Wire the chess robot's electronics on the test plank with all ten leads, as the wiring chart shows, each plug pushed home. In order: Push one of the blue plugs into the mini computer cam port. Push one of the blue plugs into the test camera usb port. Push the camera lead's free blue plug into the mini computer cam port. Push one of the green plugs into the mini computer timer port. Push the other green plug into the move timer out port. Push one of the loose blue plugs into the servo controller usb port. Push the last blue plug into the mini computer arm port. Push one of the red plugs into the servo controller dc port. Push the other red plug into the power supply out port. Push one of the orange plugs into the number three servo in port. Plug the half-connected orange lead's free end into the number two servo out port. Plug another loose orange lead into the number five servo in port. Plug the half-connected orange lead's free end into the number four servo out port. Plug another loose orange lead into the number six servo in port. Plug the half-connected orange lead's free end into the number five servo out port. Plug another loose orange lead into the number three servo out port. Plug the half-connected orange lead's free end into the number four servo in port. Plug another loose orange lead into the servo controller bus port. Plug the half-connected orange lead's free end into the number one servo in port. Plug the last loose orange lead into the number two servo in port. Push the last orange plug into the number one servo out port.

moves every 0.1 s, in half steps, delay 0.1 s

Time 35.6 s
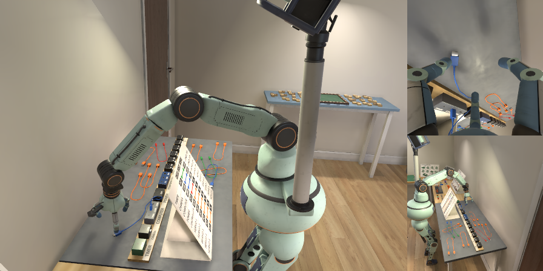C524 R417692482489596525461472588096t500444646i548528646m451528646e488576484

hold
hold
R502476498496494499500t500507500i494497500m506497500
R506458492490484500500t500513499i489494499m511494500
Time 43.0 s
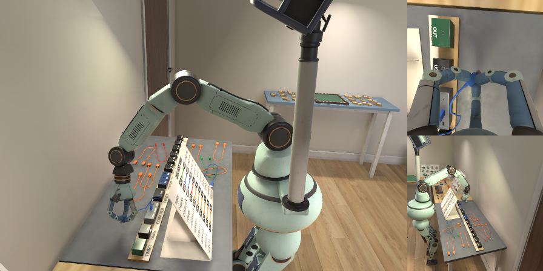C524 R432690473512595470419526552010t500484632i506504627m488510631e485571498

R530484495524524445500t500509495
R530484495526524446500i499499500m506488492
R531484493529524448500
R535486494531524449500
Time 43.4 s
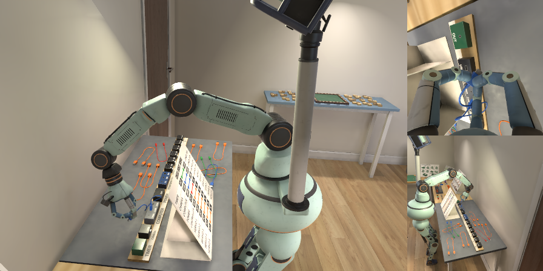C524 R439686473544588482445543572007t500484632i503502625m490511631e481584494

R541494492536522452500
R543506492535520459500m505486492
R531530493524514472500
R514546497t500507496i501501501m503487494
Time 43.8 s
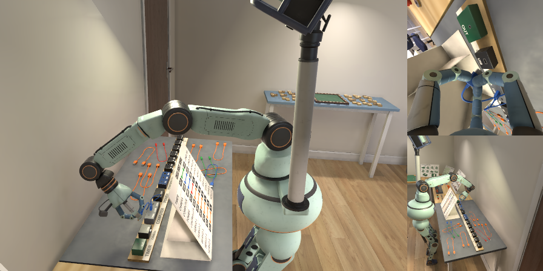C524 R448686472568573493471536589007t500484632i503502626m490511631e478599490

R504534499t500505497i505503503m499490497
R500512500500500500500t500504498i506503504m499492498
Rm500492497
Rt500504498
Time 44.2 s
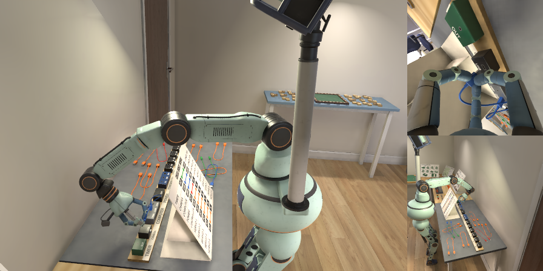C524 R449691472570571494473535590011t500484632i508504629m487509632e478603490

Ri501501500
hold
hold
hold
